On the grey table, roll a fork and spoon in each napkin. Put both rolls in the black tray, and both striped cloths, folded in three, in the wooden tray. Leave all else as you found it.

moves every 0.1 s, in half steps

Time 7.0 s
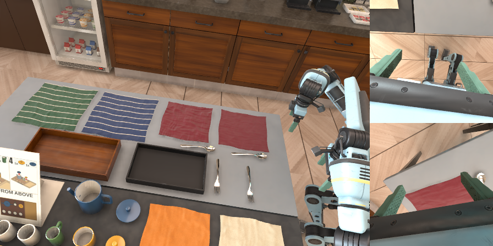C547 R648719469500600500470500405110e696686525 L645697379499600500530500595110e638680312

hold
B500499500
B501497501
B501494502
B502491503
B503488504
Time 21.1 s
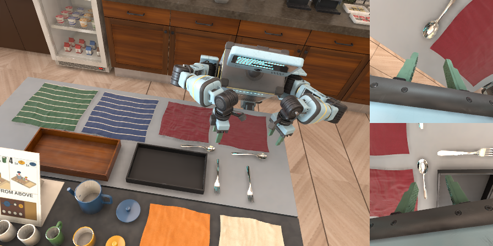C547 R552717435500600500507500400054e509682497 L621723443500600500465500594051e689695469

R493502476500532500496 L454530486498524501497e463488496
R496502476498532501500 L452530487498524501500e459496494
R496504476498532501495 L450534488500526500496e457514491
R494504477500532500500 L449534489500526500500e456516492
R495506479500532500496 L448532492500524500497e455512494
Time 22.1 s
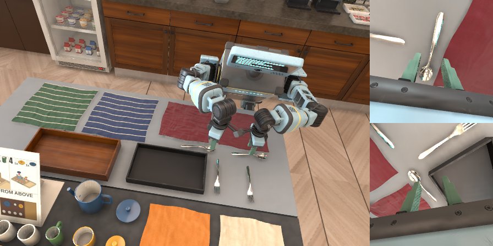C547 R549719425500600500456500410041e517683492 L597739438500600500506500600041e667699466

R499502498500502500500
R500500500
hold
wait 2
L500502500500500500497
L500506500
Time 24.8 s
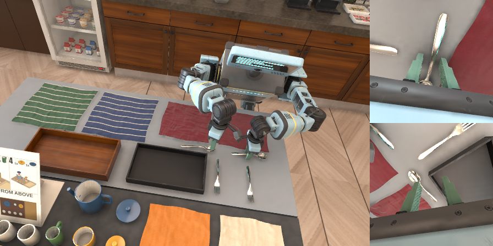C547 R550719425500600500455500411041e517683492 L597750438500600500506500600030e669706465

hold
hold
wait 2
L500498500501502502494
L501496502
hold
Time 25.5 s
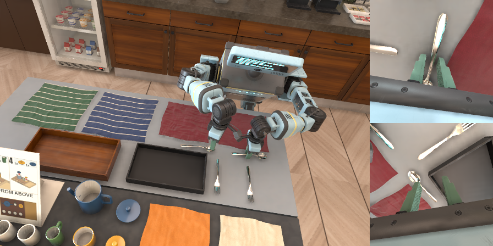C547 R549719425500600500455500411041e517683492 L597750439499600500507500600023e669706465

L500498500500500500494
hold
L500500500500500500494
hold
L500500500500500500497
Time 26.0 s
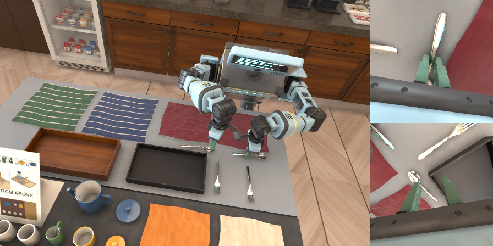C547 R550719425500600500455500411041e517683492 L597750439499600500507500600011e669706465

hold
L500500500500500500497
hold
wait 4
L500492500
L499482503
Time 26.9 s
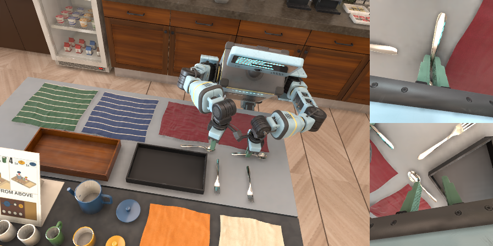C547 R549719425500600500455500411041e517683492 L597749439500600500507500600007e669706465

L497470507500498500500
L496466512499498498500
L497472521
L495482532500502500500
L495488542
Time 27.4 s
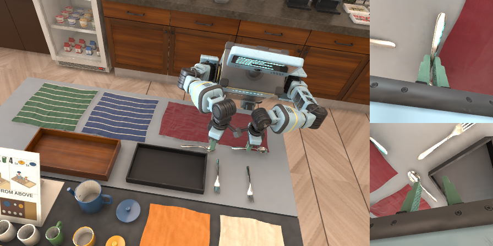C547 R549719425500600500455500411041e517683492 L596742444500600500506500600007e669702466

L493492551500502500500
L492494556500504500500e504488502
L492496559
L492496559502502499500
L491500557
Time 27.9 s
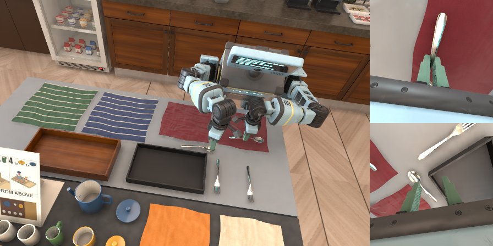C547 R550719425500600500455500411041e517683492 L594740459500600500509500600007e670700466

L491506557500502500500
L492510559
L492514556501502502500e496498501
L494518548
L497522531502502499500
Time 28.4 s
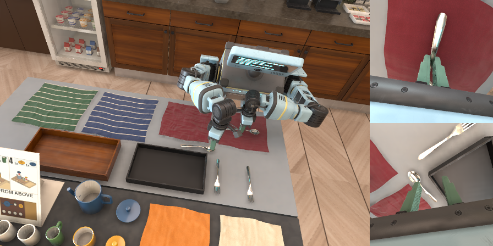C547 R549719425500600500455500411041e517683492 L592744474499600500510500599007e668700466

L499526516
L500524507
L499518503
L500510500
hold
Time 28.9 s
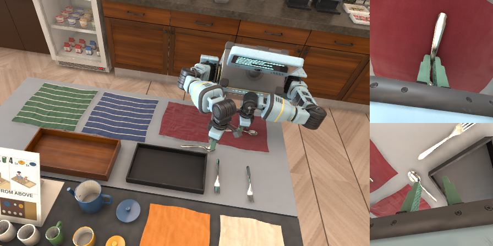C547 R550719425500600500455500411041e517683492 L592749476500600500511500599007e668703465

hold
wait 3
L500500500498500501505
hold
L501498502500500500509
hold
